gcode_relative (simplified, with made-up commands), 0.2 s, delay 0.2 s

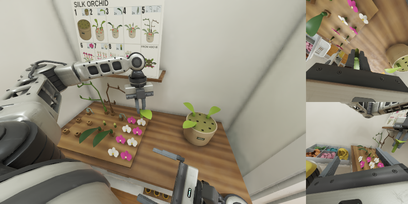R 202 125 180, -24 97 2, 89 21 42, 110. L 369 300 213, -11 -11 -99, 78 -63 -1, 14. Base. Head 35 36. Camera 111 50 519, 66 47 -59, 58 -82 0

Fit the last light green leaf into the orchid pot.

T2 G91 G1 X24.6 Y-40.7 Z4.3 A-0.2 B0.0 C0.0 S0.2
